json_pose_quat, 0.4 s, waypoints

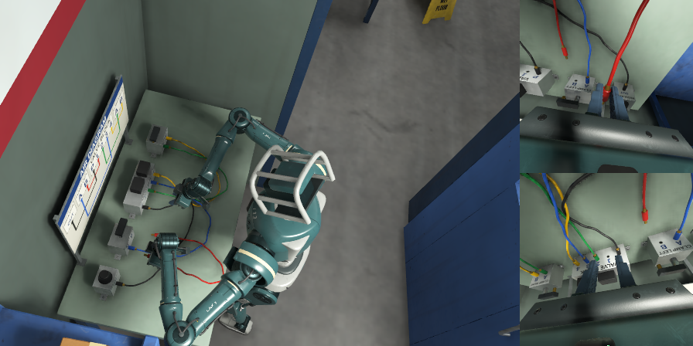R 451 54 151, 49 10 -87, -20 98 0, 32. L 376 310 198, 26 6 -96, -26 97 -1, 13. Base. Camera 3 748 1910, 10 -48 -87, -87 -46 15
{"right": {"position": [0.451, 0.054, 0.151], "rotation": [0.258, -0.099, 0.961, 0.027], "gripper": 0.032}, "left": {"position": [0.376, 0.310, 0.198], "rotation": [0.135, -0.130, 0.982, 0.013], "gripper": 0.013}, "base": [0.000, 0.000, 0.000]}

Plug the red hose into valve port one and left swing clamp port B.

{"right": {"position": [0.448, 0.137, 0.120], "rotation": [0.257, -0.139, 0.956, 0.035]}, "left": {"position": [0.400, 0.326, 0.132], "rotation": [0.120, -0.144, 0.982, 0.019], "gripper": 0.000}}
